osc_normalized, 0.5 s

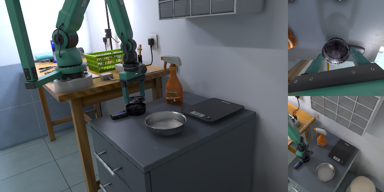R 298 -39 74, 2 0 -100, -49 -87 -1, 88. Camera 535 -924 383, -21 93 -32, 98 19 -8

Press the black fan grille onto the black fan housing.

[-0.001, 0.000, -0.042, 0.002, 0.014, -0.001, -0.45]
